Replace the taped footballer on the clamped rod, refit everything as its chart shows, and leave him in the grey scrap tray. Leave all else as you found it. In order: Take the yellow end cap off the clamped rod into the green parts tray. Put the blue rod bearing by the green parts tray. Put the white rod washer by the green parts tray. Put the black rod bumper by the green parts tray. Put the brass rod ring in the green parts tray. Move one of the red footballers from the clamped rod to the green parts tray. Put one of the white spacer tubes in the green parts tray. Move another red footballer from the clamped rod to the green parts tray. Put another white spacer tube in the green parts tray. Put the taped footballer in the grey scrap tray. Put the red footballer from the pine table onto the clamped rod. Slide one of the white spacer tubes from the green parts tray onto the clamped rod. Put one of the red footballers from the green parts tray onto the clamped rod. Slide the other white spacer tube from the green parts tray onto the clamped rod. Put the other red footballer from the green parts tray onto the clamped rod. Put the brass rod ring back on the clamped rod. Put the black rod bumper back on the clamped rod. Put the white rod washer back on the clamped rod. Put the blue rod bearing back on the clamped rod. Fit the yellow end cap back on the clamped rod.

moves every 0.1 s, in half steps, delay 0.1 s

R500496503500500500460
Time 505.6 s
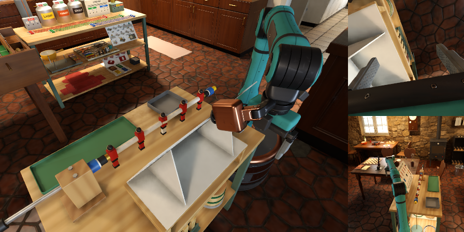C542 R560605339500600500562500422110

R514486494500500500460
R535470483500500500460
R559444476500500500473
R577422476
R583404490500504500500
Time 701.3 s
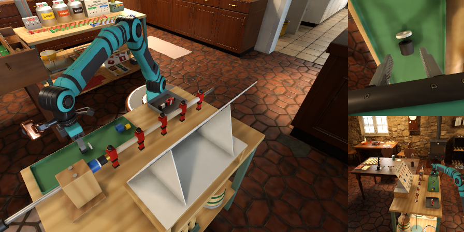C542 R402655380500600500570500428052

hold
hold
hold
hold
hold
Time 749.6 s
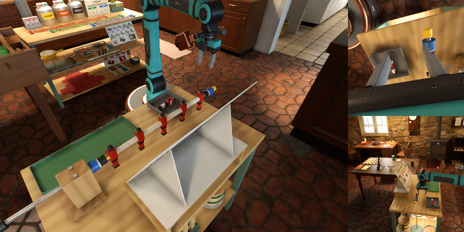C542 R537610469500600500570500429060

hold
hold
hold
hold
hold
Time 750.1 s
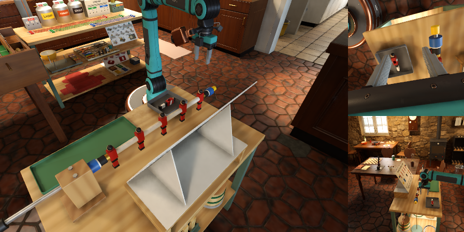C542 R534607472500600500570500429060

hold
hold
hold
hold
hold
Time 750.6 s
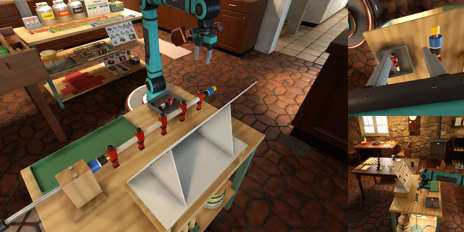C542 R534607472500600500570500429060

done
